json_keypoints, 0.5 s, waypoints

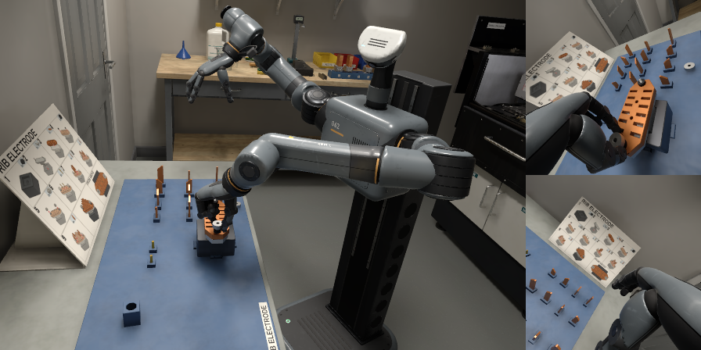R 451 -280 306, 0 0 -100, 95 -30 0, 96, tips 17 -13 122, 29 106 123, 6 107 125, -18 107 121. L 597 88 125, 0 1 -100, -45 89 1, 9, tips 17 -27 124, 25 -61 124, 6 -45 65, -13 -42 57. Base. Camera 939 779 650, -49 -74 -45, -85 51 9
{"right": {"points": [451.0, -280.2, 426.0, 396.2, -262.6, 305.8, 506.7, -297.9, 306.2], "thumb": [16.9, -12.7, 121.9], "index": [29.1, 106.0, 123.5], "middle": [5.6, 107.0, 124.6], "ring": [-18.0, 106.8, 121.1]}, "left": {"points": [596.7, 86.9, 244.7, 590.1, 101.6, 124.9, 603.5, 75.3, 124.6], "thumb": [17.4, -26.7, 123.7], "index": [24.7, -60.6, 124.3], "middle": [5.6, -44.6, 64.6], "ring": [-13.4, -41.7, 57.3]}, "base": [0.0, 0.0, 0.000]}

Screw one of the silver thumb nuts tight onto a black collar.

{"right": {"points": [452.6, -281.0, 425.7, 397.6, -263.4, 305.6, 508.1, -298.8, 305.9]}, "left": {"points": [597.3, 85.8, 244.6, 602.7, 94.0, 124.6, 590.9, 77.9, 124.6], "thumb": [17.1, -37.7, 121.0], "index": [23.8, -52.3, 121.5], "middle": [5.6, -44.8, 64.2], "ring": [-13.4, -42.7, 56.3]}}
